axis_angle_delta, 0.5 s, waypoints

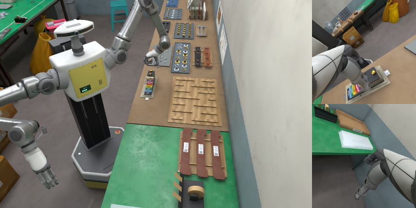R 517 -428 190, 0 0 -100, 100 0 0, 104, tips 9 -10 133, 25 112 135, 7 113 135, -11 113 131. L 40 533 139, 0 0 -100, 72 70 0, 29, tips 15 -19 123, 17 -82 124, 7 -47 80, -11 -43 71. Base. Camera 1272 -376 1139, -58 45 -68, 62 78 -2

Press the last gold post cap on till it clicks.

right position: 0.0 0.1 0.0; rotation: -0.07 -0.98 0.20 0.1
left position: 3.7 0.2 3.9; rotation: -0.98 0.10 -0.17 0.2; gripper: 3.1; thumb: -0.1 0.2 0.0; index: 0.0 -0.2 0.0; middle: 0.0 0.0 0.0; ring: 0.0 0.0 0.0
base: 0.0 0.0 0.0
